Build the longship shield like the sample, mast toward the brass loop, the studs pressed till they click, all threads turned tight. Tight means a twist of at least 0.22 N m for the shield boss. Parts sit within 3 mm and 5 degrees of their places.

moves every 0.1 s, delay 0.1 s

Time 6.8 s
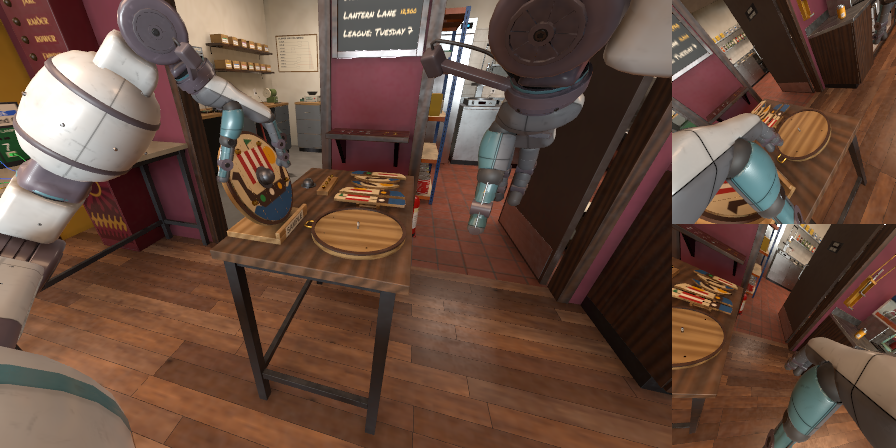C529 R561540333500600499568500574119t521486652i530630654m506630655e623502232 L460536377500600500432500427119t521514652i530370654m506370654e367563328 E543529

hold
R500498500e501505502 L500498500
R499492500e501512507 L500492500e501495501
R499485499e501514509 L500485499e501488500
R500479499e499509509 L499479499e500480499
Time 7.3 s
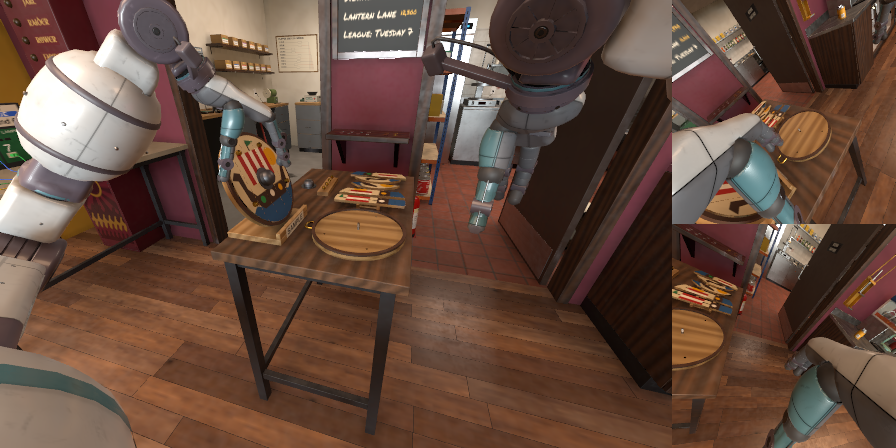C529 R561540333500600500568500574119t521486652i530630654m506630655e624509234 L460536377500600500432500427119t521514652i530370654m506370654e368563328 E543529

R500474499e497503508 L499474499e499474499
R500470500e495500509 L500469499e498470500
R500470500500500499500e495497508 L500469500e498469500
R500475500e495494506 L500474501e498474499
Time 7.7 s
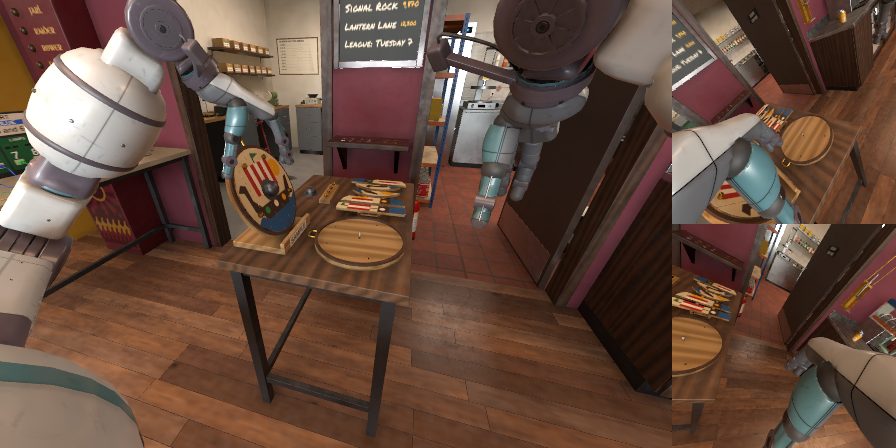C529 R563538335500600500567500574119t521486652i530630654m506630655e625519240 L462534379500600500432500427119t521514652i530370654m506370654e370561330 E543529

R500477500e495492504 L500477501e499477499
R500476501e495491504 L500476500501500499500e499476499
R500479500e496492504 L500478500e498477498
R500481500e496493503 L500480500500500500500e499480499
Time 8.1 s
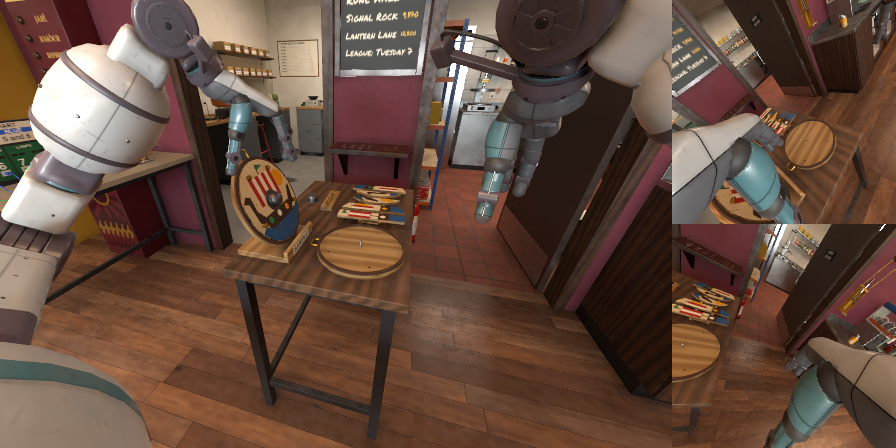C529 R564538337501600500567500574119t521486652i530630654m506630655e624525243 L463534381501600501432501427119t521514652i530370654m506370654e370560331 E543529

R500479500e495492504 L500479500e500477500
R500479500e495493505 L501479500e499477499
R500480500e494496505 L501480500e499478499
R500482501e494498505 L500481500e500481499
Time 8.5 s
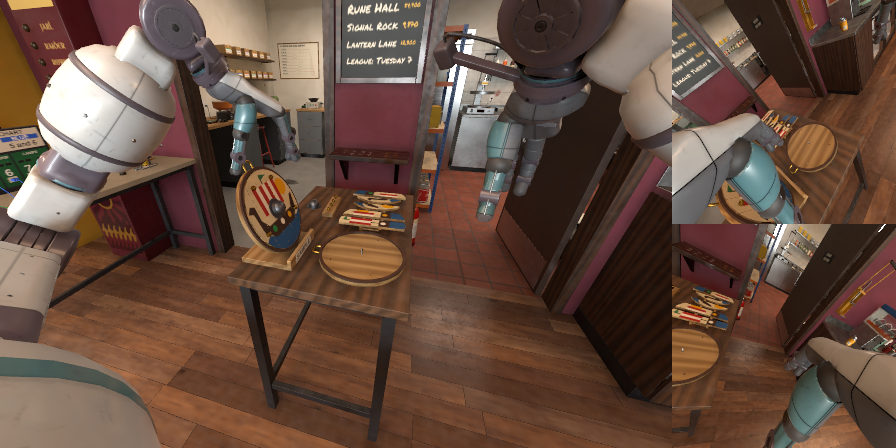C529 R566538338501600500567500574119t521486652i530630654m506630655e624532246 L465535382500600500432501427119t521514652i530370654m506370654e371560333 E543529

R501488501e494501504 L500486500e501486499
Re496504503 Le500493498
R500500500499500500500 L501500501
R500502500
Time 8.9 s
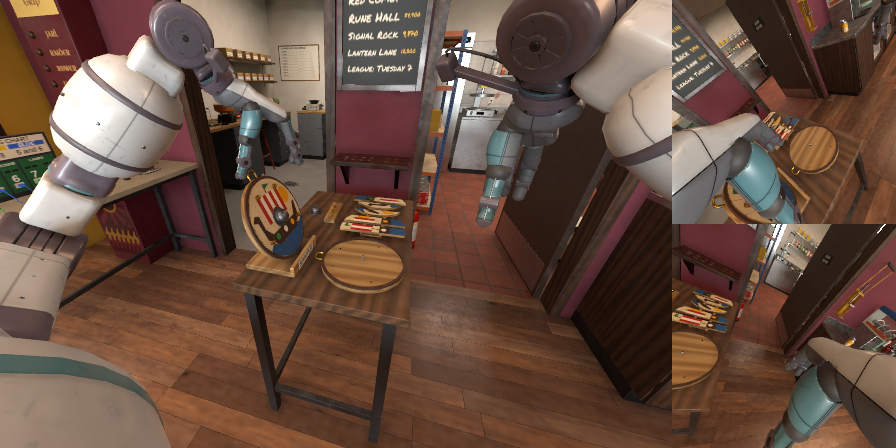C529 R567541340500600500567500574119t521486652i530630654m506630655e623538249 L466538384500600501432501426119t521514652i530370654m506370654e373562334 E543529

L500499501500500500500
hold
hold
hold
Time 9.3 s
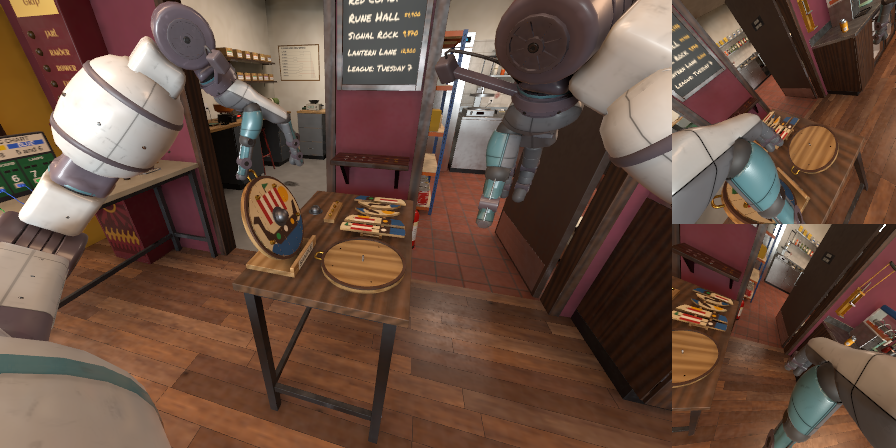C529 R567541340500600499567500574119t521486652i530630654m506630655e623539249 L466538384500600500432501427119t521514652i530370654m506370654e373562333 E543529

B501498502
B502496505
B503494508
B505492511
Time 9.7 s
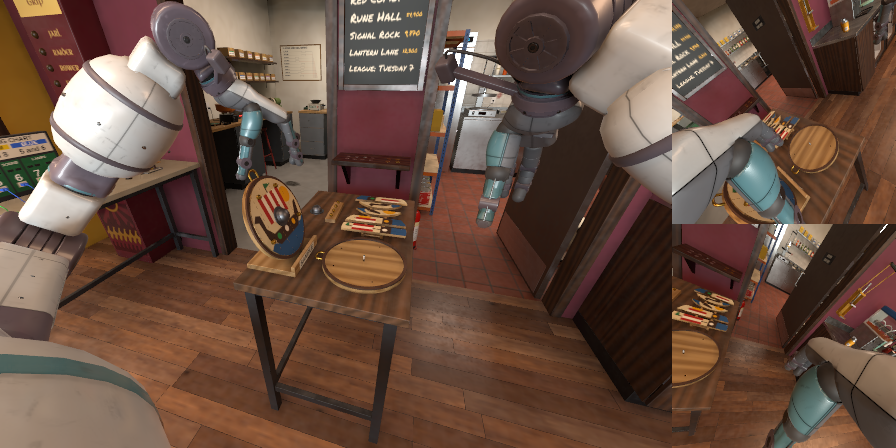C529 R567541340501600499567500574119t521486652i530630654m506630655e623539249 L466538384500600500432501427119t521514652i530370654m506370654e373562333 E543529

B506490513
B507488516
B507486518
B509484521
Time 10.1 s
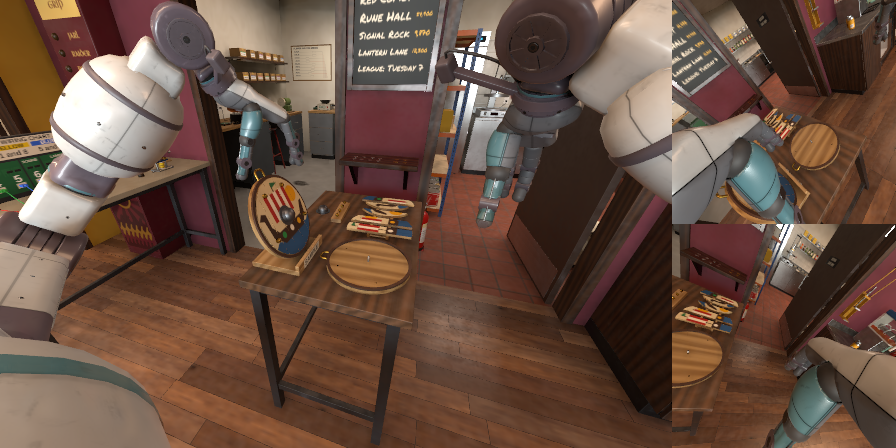C529 R567541340501600499567500574119t521486652i530630654m506630655e623539249 L466538384500600500432501427119t521514652i530370654m506370654e373562333 E543529

L500499499 B510482523
B511481525
B512479527
B513477530
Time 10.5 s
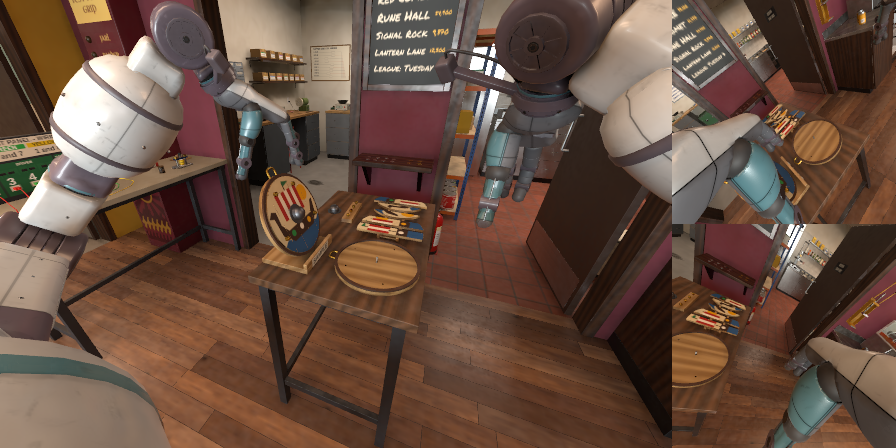C529 R567541340501600499567500574119t521486652i530630654m506630655e623539249 L466537384501600500432501427119t521514652i530370654m506370654e373562333 E543529

B514475532
B515474534
B516473536
B517471539
